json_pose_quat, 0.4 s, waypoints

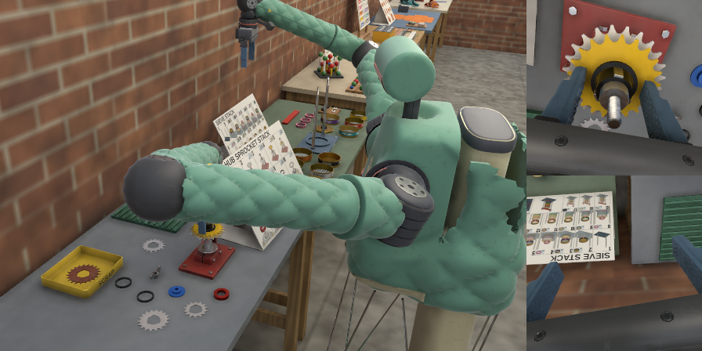R 609 -590 1261, 0 0 -100, 0 100 0, 110. L 569 57 946, 0 0 -100, 17 99 0, 55. Base. Camera 188 1299 1738, 16 -88 -44, -98 -20 4
{"right": {"position": [0.609, -0.590, 1.261], "rotation": [0.001, 0.000, -1.000, 0.000], "gripper": 0.110}, "left": {"position": [0.569, 0.057, 0.946], "rotation": [0.002, -0.085, -0.996, 0.000], "gripper": 0.055}, "base": [0.000, 0.000, 0.000]}

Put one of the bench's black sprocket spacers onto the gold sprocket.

{"right": {"position": [0.609, -0.591, 1.260]}, "left": {"position": [0.569, 0.061, 0.981], "rotation": [0.001, -0.085, -0.996, 0.000]}}
